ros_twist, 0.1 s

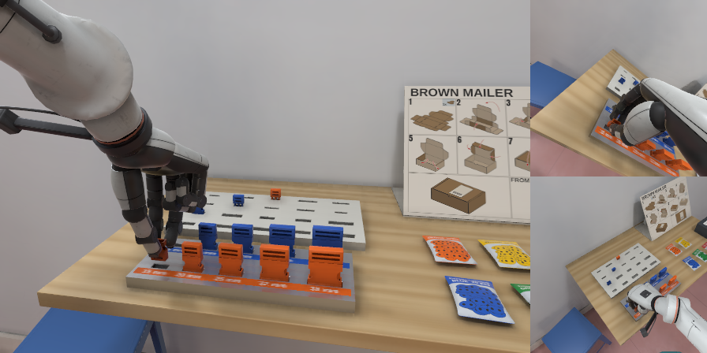R 496 -120 64, 5 -1 -100, 99 -13 5, 6, tips 21 51 176, 34 78 178, 8 78 178, -15 60 80, -31 60 73. Base. Camera 3 -318 318, 95 7 -30, 7 -100 -1

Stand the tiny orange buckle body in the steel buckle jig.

twist: {linear: {x: 0.002, y: 0.009, z: -0.011}, angular: {x: 0.00, y: 0.00, z: 0.00}}
gripper: {position: 0.000}
thumb: {thumb_x: 0.000, thumb_y: 0.000, thumb_z: 0.000}
index: {index_x: 0.000, index_y: 0.000, index_z: 0.000}
middle: {middle_x: 0.000, middle_y: 0.000, middle_z: 0.000}
ring: {ring_x: 0.000, ring_y: 0.000, ring_z: 0.000}
little: {little_x: 0.000, little_y: 0.000, little_z: 0.000}
cmd_vel: {linear: {x: 0.000, y: 0.000}, angular: {z: 0.00}}
